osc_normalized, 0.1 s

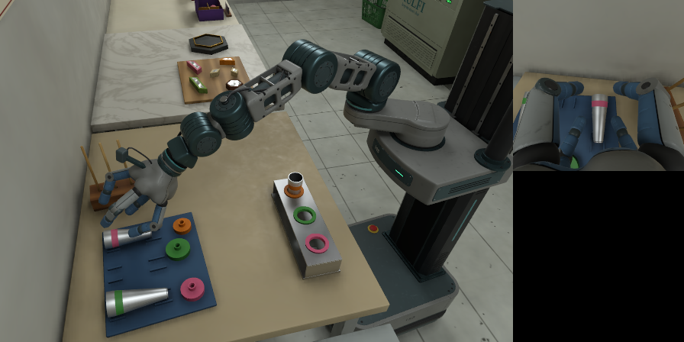R 898 53 103, 75 1 -66, -46 -71 -53, 75, tips 0 -47 157, 47 0 157, 0 47 158, -47 0 158. Base. Camera 816 672 735, -27 -70 -67, -94 34 2

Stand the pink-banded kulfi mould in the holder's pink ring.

[0.058, -0.001, -0.009, -0.005, -0.003, -0.008, 0.06, 0.000, 0.000, 0.000, 0.000, 0.000, 0.000, 0.000, 0.000, 0.000, 0.000, 0.000, 0.000, 0.000, 0.000, 0.000]
